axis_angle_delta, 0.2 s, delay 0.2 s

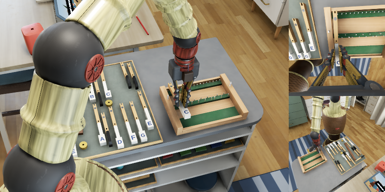R 527 -318 822, -10 -2 -100, 29 -96 -1, 11. Base. Camera -278 -196 1754, 66 1 -75, 2 -100 1

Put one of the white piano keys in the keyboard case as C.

position: -0.1 0.3 -0.7; gripper: 0.0
base: 0.0 0.0 0.0
